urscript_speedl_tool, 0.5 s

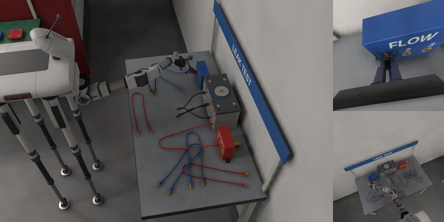R 176 1560 1693, 68 72 10, 16 -1 -99, 14. Base. Camera 1621, -1 76 64, 100 2 0

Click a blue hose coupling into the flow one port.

speedl(in_tool([0.004, -0.002, -0.002, 0.01, -0.01, 0.01]), a=5)
rq_move(188)
set_base([-0.001, 0.000, 0.000])
